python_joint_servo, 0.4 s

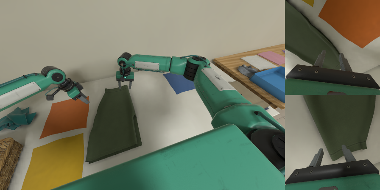R joints 79 24 -88 81 -96 80 -112, 660 -65 97, 0 13 -99, 19 97 13, 60. L joints 82 46 -89 100 93 -74 -17, 598 188 128, 0 -26 -97, 93 35 -10, 44. Torso joints 641. Base. Head -18 50. Camera 130 -23 627, 61 -20 -77, -31 -95 0
right.servo_j([1.383, 0.414, -1.528, 1.410, -1.667, 1.396, -1.961])
right.gripper.move(0.060)
left.servo_j([1.424, 0.809, -1.547, 1.738, 1.615, -1.296, -0.294])
left.gripper.move(0.044)
torso.move(0.641)
base.move(0.000, 0.000, 0.000)
head.move(-0.314, 0.871)

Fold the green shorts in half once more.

right.servo_j([1.375, 0.407, -1.509, 1.357, -1.658, 1.392, -1.735])
left.servo_j([1.412, 0.731, -1.541, 1.624, 1.622, -1.306, -0.394])
